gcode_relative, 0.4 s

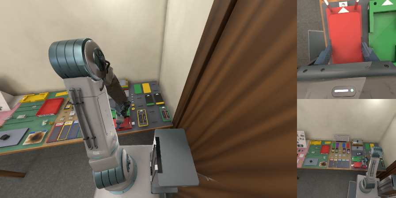R 140 -302 51, 35 5 -94, 15 -99 0, 75. Base. Head -91 47. Camera -78 70 704, -1 -68 -74, -100 2 0

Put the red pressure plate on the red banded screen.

G91 G1 X0.0 Y0.5 Z-3.9 A0.0 B0.0 C0.0 S69.1
